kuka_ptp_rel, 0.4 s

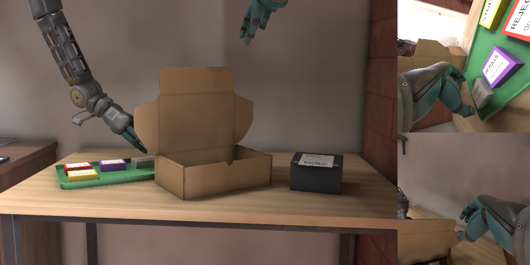R joints -2 44 -48 140 15 -44 37, 306 0 1150, 5 45 -89, 78 54 31, 30, tips 15 24 124, 24 69 125, 6 69 125, -10 40 66. L joints 15 64 -87 78 1 40 -38, 259 320 849, 63 -34 -70, 47 88 0, 70, tips 15 -5 124, 24 -90 125, 6 -89 125, -10 -40 66. Torso joints 616. Base. Camera -621 -518 1095, 80 57 -17, 58 -81 0

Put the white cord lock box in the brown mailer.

R: GRIP(30.2)
L: PTP_REL {A1 -0.15, A2 -7.39, A3 0.15, A4 -10.76, A5 -0.94, A6 3.60, A7 0.03}
L: GRIP(69.7)
